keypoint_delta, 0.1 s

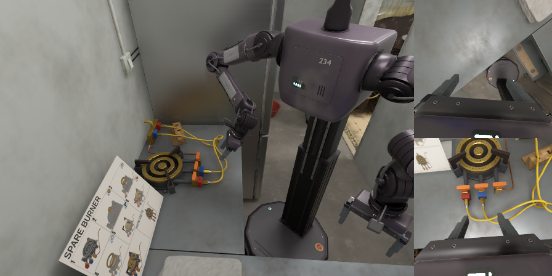R 31 756 837, -50 86 5, 9 0 100, 66. L 383 617 339, 0 100 0, -65 0 76, 110. Base. Camera 915, -3 62 78, 100 5 0

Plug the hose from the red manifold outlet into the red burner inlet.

done
